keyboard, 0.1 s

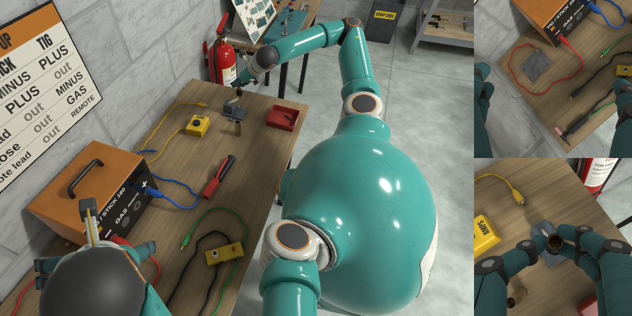R -14 670 921, -39 77 50, 78 -1 62, 8, tips 0 -13 144, 12 12 146, -12 13 146. L -222 417 149, -45 80 41, 88 31 36, 126, tips 0 75 145, 12 -74 147, -12 -74 147. Base. Camera 840, -3 78 63, 100 3 0

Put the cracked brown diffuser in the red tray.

R> d5 r14 s1 k1 e2 x8
